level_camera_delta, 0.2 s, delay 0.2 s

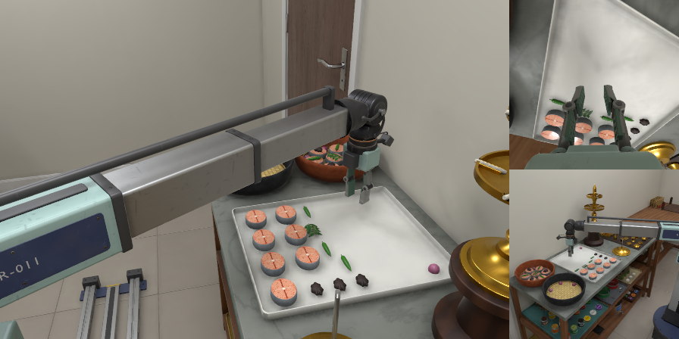R 237 564 881, 0 100 0, 62 0 -78, 33. Base. Camera 647, -2 48 88, 100 3 0

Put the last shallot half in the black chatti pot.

R567513404500496500500 B500500500
